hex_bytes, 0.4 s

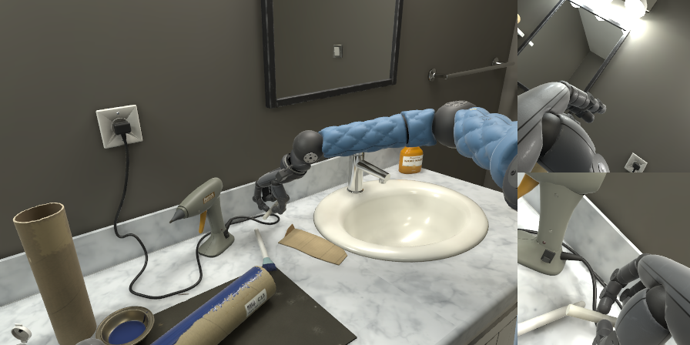R 8 442 822, -2 100 1, -71 -2 70, 0, tips 17 34 108, 25 55 109, 6 44 66, -13 42 58. L -141 113 127, 13 3 99, 89 43 -13, 96, tips 17 13 122, 29 -106 124, 6 -107 125, -18 -107 121. Camera 515, -2 37 93, 100 5 0

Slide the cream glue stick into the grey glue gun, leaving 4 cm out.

9707C55B555193676AFFF800800800800800800800800800800800800800800800800800800000800800800800800800800800800800800800
